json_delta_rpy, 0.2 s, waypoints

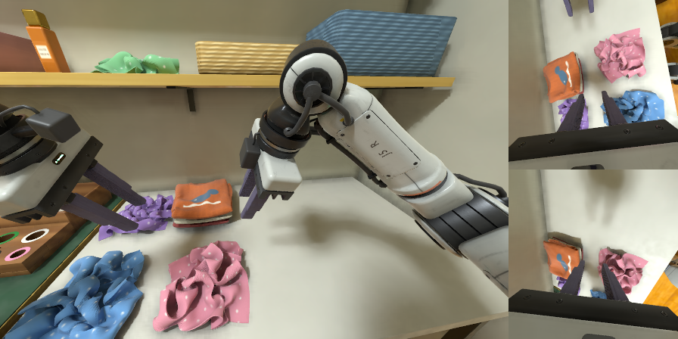R 460 17 962, 36 30 -88, -90 -13 -41, 42. L 428 240 961, 43 -22 -88, -90 -13 -41, 42. Base. Head 0 25. Camera 162 0 1179, 91 0 -42, 0 -100 0

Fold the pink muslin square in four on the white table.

{"right": {"position": {"x": -8.0, "y": -8.0, "z": 2.0}, "rotation": {"roll": -0.5, "pitch": 2.1, "yaw": 0.0}}, "left": {"position": {"x": -10.0, "y": 2.0, "z": 4.0}, "rotation": {"roll": -0.4, "pitch": 2.1, "yaw": 0.1}}, "base": {"forward": 0.2, "left": 0.0, "turn_left": 0.0}, "head": {"pan": -0.2, "tilt": 0.3}}
